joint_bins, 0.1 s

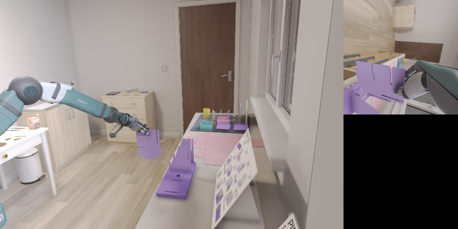R joints 30 44 80 -4 -61, 712 -400 244, 21 -73 -65, 97 25 3, 0, tips 16 40 124, 21 54 125, 4 53 125. Torso joints 649. Base. Camera -390 -777 669, 94 21 -28, 20 -98 -5

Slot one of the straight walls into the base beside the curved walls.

133 132 125 127 126 0 128 128 128 128 128 128 128 128 128 128 128 128 128
